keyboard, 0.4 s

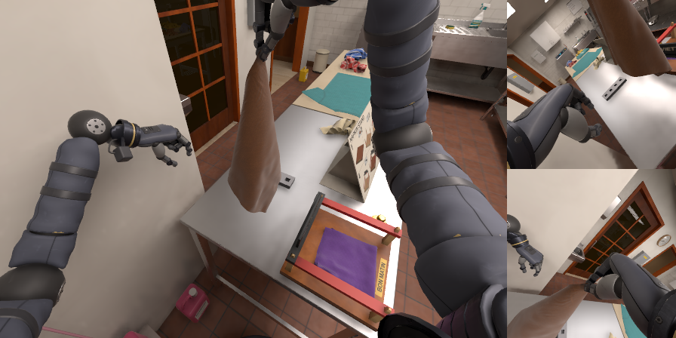R 16 111 417, -23 93 29, -58 -37 73, 0, tips 15 41 125, 17 51 126, 6 45 62, -10 43 56, -22 42 51. L -213 402 451, 20 96 17, -73 27 -63, 20, tips 15 -22 124, 15 -72 126, 6 -43 74, -10 -40 66, -21 -39 59. Base. Head -15 45. Camera 695, 0 71 71, 100 0 0

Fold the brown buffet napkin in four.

R> a31 s5 q4 L> a33 s18 q3 x1 B 4 0 -3.6
